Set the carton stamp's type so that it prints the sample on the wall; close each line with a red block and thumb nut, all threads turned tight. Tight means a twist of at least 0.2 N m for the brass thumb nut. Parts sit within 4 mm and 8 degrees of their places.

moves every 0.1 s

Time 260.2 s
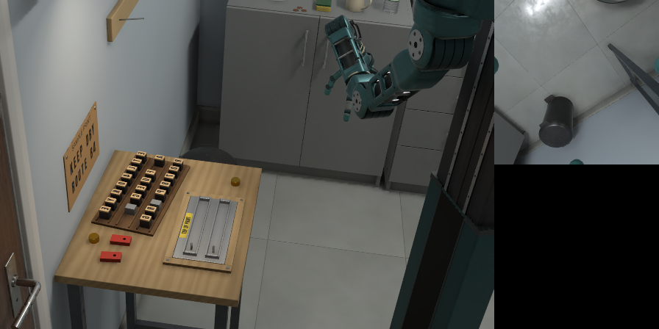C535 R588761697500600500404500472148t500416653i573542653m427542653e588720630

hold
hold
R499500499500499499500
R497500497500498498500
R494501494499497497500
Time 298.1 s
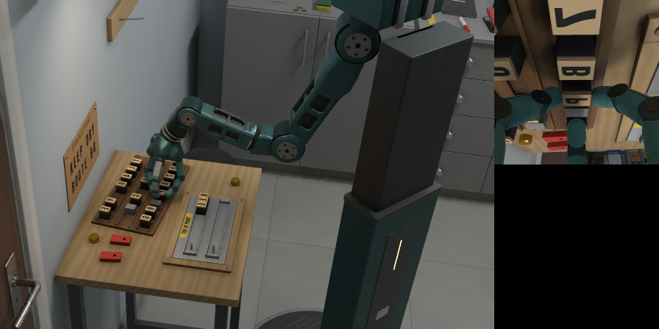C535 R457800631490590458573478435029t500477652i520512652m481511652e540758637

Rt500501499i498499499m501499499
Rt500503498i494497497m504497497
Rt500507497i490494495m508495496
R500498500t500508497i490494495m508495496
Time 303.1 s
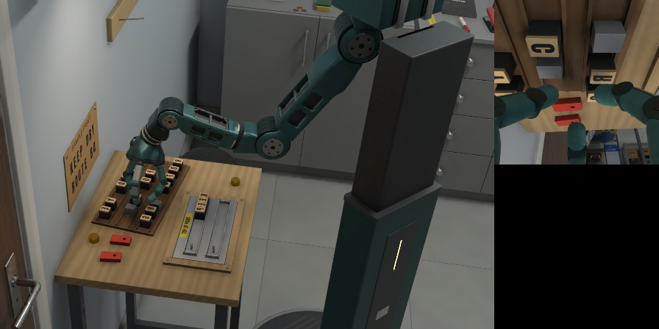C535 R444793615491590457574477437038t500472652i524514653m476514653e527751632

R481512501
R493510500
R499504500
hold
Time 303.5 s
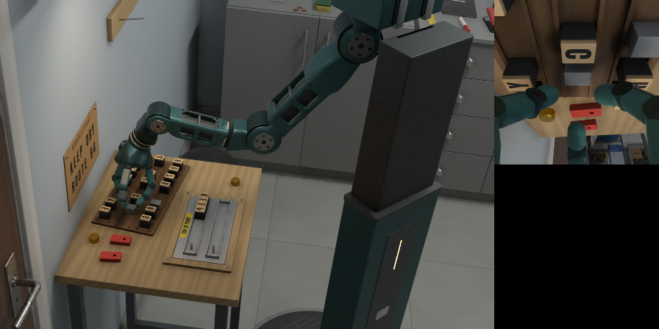C535 R438796615490590457574478436038t500472652i524514653m476514653e523749631

hold
R501505500500501500500
R501510500500502500500
R501512500
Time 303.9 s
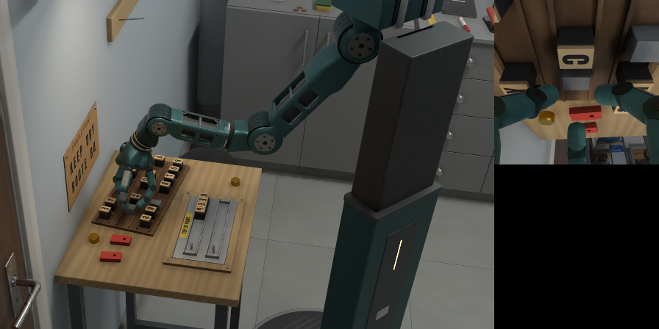C535 R439799615489590457573478435038t500472652i524514653m476514653e524749631

R501511500t500502501i497499500m503498500
R501508500t500504501i496497500m505497500
R500505501
Rt500506500i495497500m505497500
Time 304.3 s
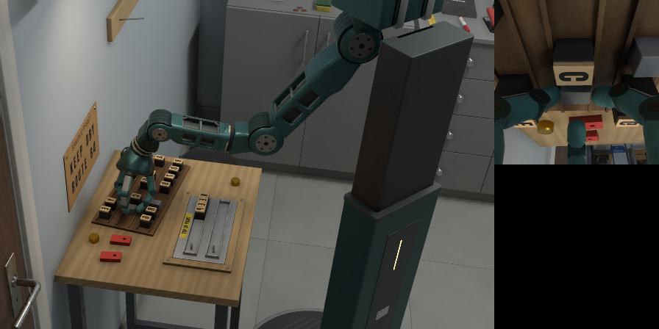C535 R439802615489590457573478435033t500475653i521512653m479512653e524750631

Rt500502499i498499499m502499499
Rt500505498i494497498m505497498
Rt500507496i490494495m508495495
Rt500509496i489494494m510494495
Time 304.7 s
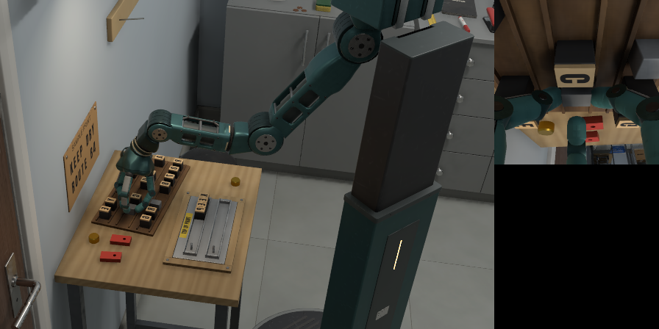C535 R439802616489590457573478435026t500477652i519511652m484509652e524750631

R500499500i490494495m507496496
R500497500i490494495
R500490500t500509497m501499500
R502481499
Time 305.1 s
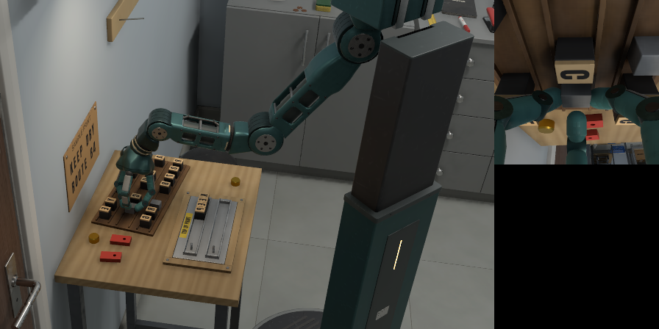C535 R439800616489590457573478435018t500478652i518511652m492505647e524750631

R510475498500499500500
R522476496500498500500
R536485494500497500500
R547494492500495500500
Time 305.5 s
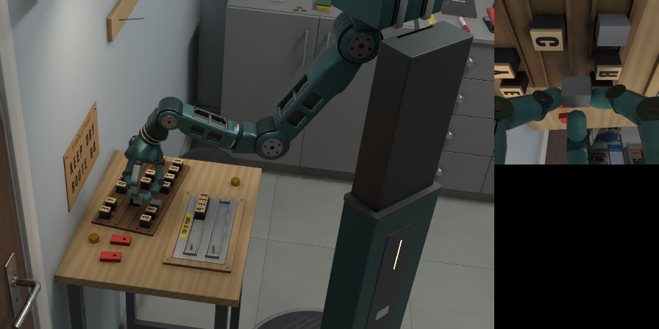C535 R447791614489590457574479436018t500478652i518511652m492505648e530753631

R552499492500495499500
R552501492500495499500
R551501491500495499500
R550502491500495500500
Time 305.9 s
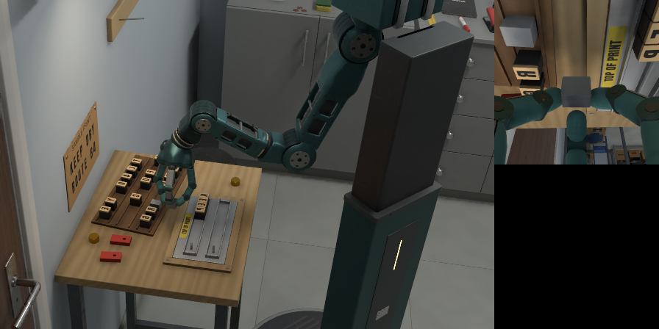C535 R469791610492590457578479442018t500478652i518511652m492505648e548761631

R544505493500496500500
R536510494500497499500
R521515497499498499500
R508517499
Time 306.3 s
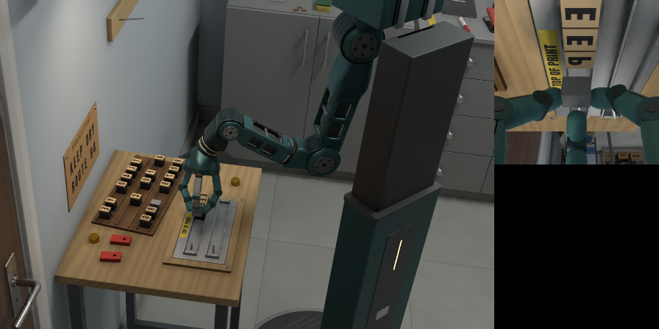C535 R484795607494590457581479445018t500478652i518511652m492505648e562764632

R500512500
hold
hold
hold
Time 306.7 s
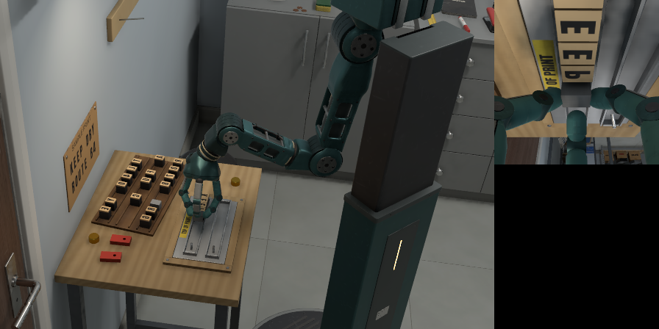C535 R484798607495590456581478445018t500478652i518511652m492505648e563764632

R500504501
R500509502500499500500
R500510503
R501508503t500507498i493496497
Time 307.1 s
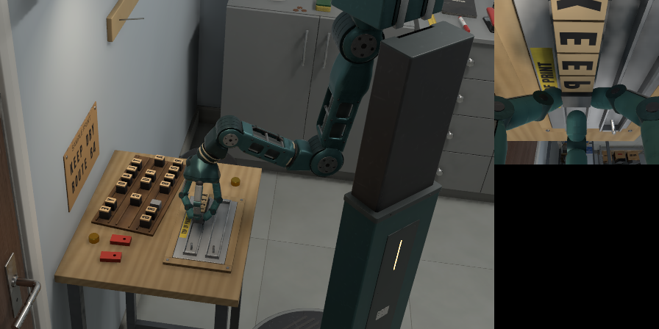C535 R484801608495590456581478446018t500478652i519511652m492505648e564764632

R500505502t500502499i497498499
Rt500499500i501500500
Rt500499500m499501500
Rt500499499i502501500m498501500
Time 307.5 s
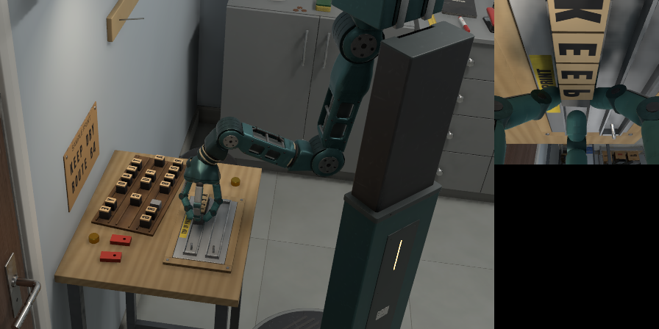C535 R484802608495590456581478446020t500476653i519511651m492505648e564764632

Rt500498499i503502500m497502500
Rt500496500i506503501m493504502
Rt500495500i507504501m489506503
Rt500498500i508505502m489507504
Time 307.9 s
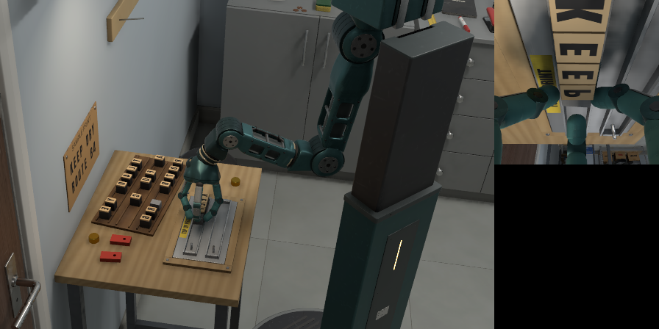C535 R484802608495590456581478446028t500472652i521512651m486508649e564764632

Ri508505502m491505503
Rt500501500i508505503m494503502
Ri508505503
Ri508505503
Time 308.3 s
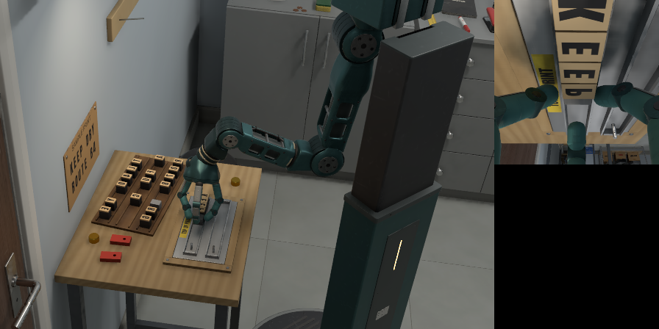C535 R484801608495590456581478446037t500472652i523513651m477513652e564764632

Ri509505503m499501500
hold
Ri498499500
Ri494497499
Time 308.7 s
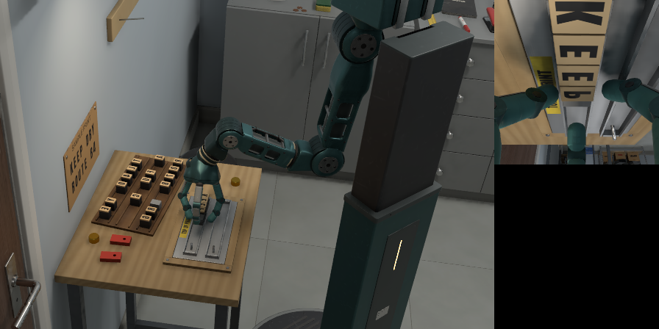C535 R484802609495590456581478446044t500472652i531518654m476514652e564764632

R500494500
R500485500i496498499
R497480507
R492480518500501500500
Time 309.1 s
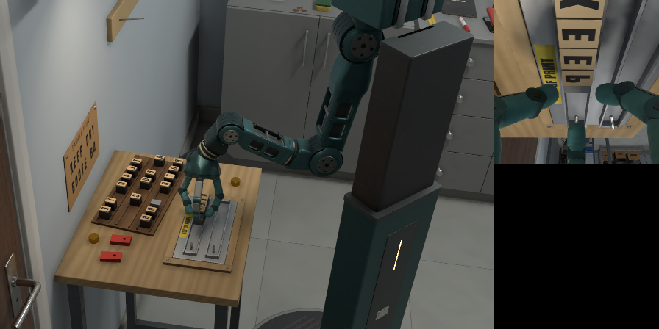C535 R484798609495590456581478446040t500472652i525514653m476514652e563764632

R486486531500502500500
R482494541500503500500
R480500547500504500500
R480502548500504500500
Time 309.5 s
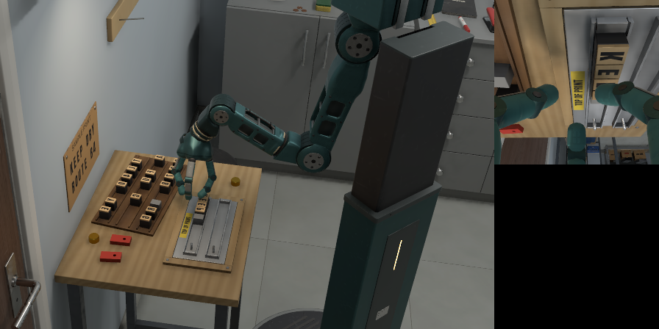C535 R477794625493590456579478443039t500472652i525514653m476514652e556763635

R480502548501503500500
R480502548501503500500
R480501546501504500500
R481501544500504500500
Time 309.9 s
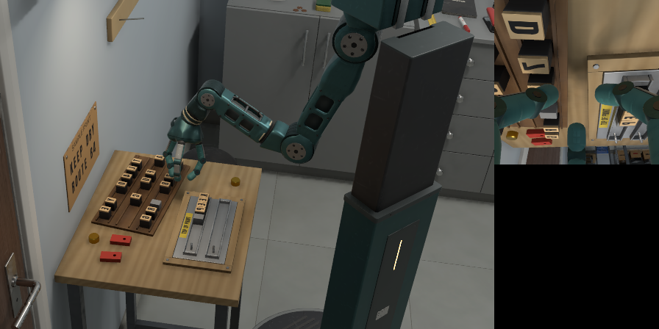C535 R469794645491590457576478439039t500472652i525514653m476514652e547760641

R484501538500503500500
R488501529
R493501518501501500500
R497500507
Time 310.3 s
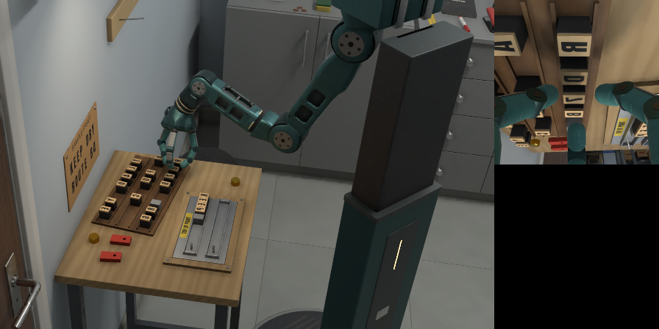C535 R464795658491590457574477437039t500472652i525514653m476514652e541757647

hold
hold
R500500500
R500501500
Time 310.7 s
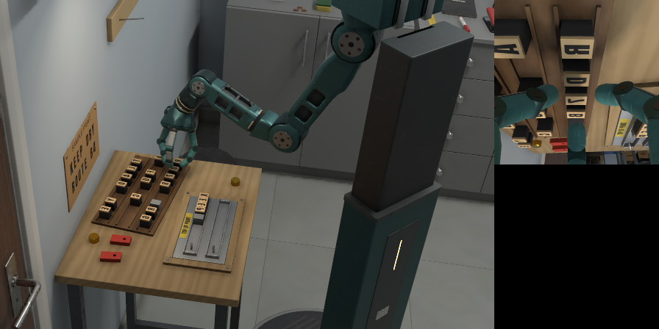C535 R464795659490590457574478437039t500472652i525514653m476514652e541757647

R500505500
R500510499
R500512499
R500511500t500502500i497498500m502499500
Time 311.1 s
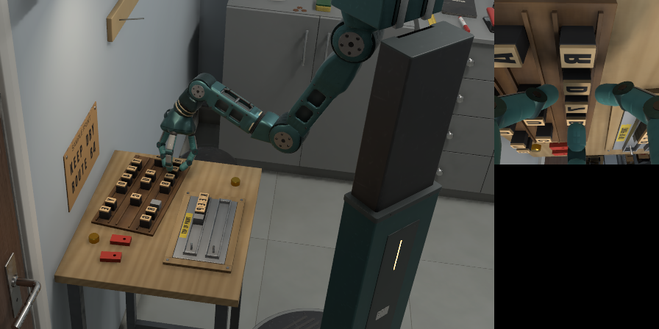C535 R464798658490590457574478437039t500472652i525514653m476514652e541758647

R500507500t500505500i495497500m504498500
R500504500
Rt500505500i495497500m504498500
Rt500505500i496498500m504498500
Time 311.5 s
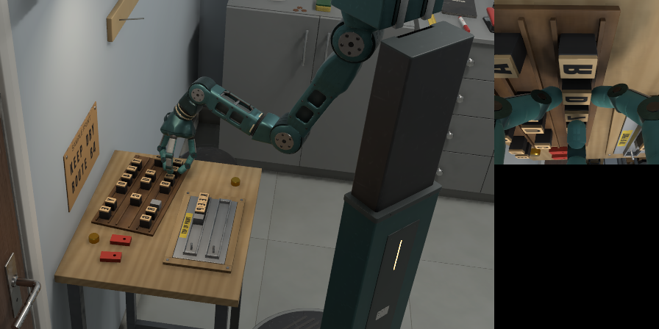C535 R464800658490590457574478437030t500477652i520512653m480512652e542758646

Rt500499500i500500499
Rt500503499i495497498m503499499
Rt500506497i491495495m506497497
Rt500509496i488493494m508495495
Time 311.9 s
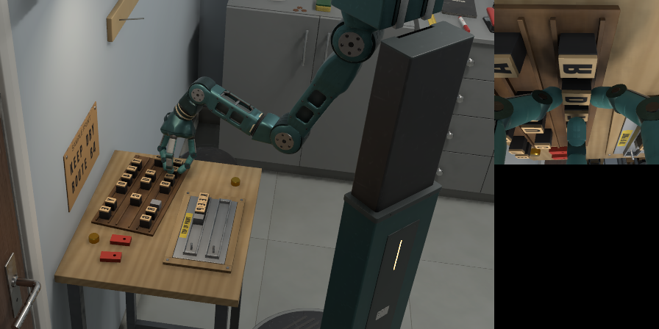C535 R464800658490590457574478437026t500477652i519511652m483510651e542758646

R500498500i489494495m507496496
R500489500t500509497m505497498
R501480499t500509497
R504475490
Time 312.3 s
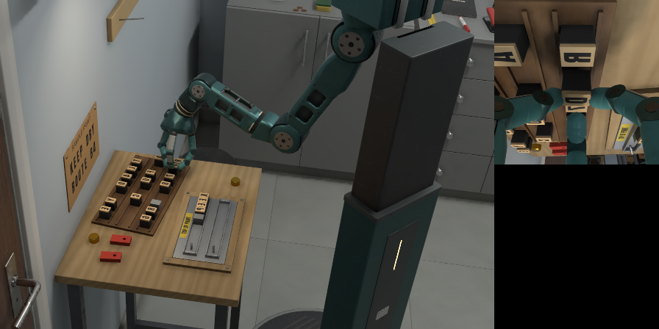C535 R464796658490590457574478436019t500478652i518511652m491505648e541758647

R508476478500499500500
R513485464500497500500
R517495454500497500500
R519500449500497500500
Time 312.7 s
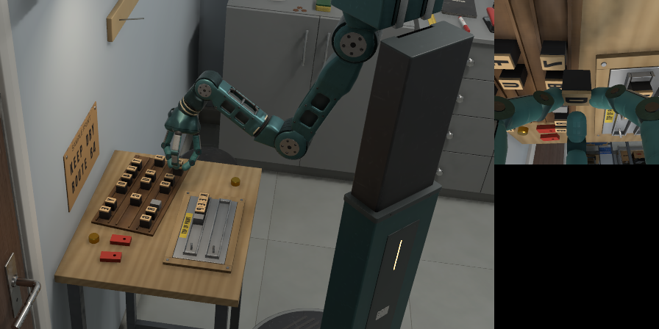C535 R468790645491590458576479438019t500479652i519511652m491505648e545760641

R518500449499497500500
R518500449499496500500
R518500450499496499500
R519500450500497499500
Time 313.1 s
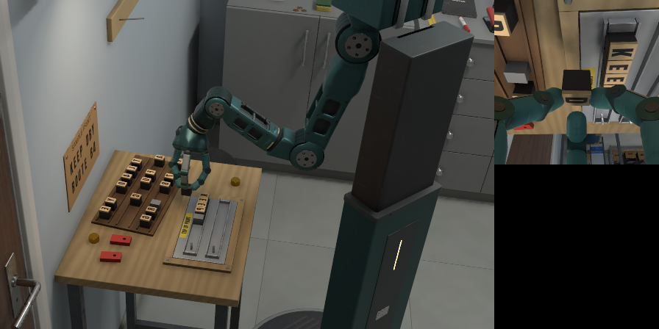C535 R476789623493590457579479442019t500479652i519511652m491505648e553762634

R518501451500497500500
R516505455499497500500
R513509463499498500500
R507514479
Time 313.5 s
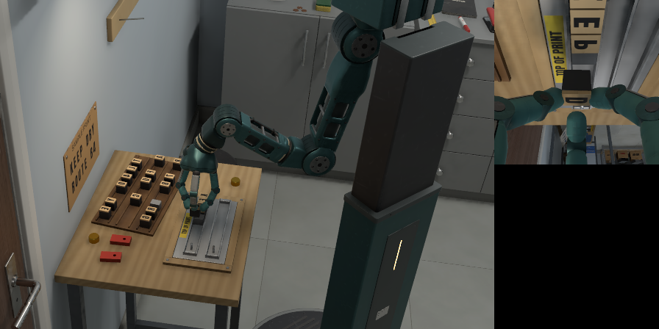C535 R482791606495590457581478445019t500479652i519511652m491505648e559763631

R503517493
R500512500
hold
hold
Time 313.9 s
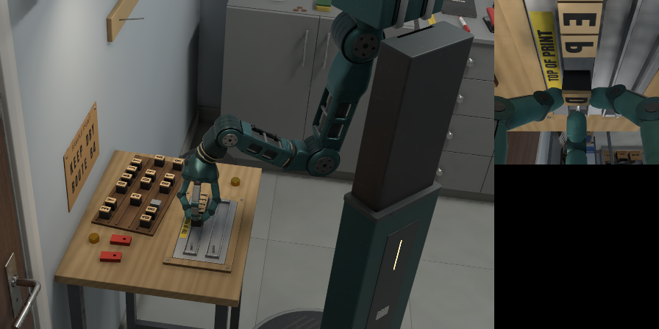C535 R483796602495590457581478445019t500479652i519511652m491505648e561764631

R500500500500499500500
hold
hold
R501504501
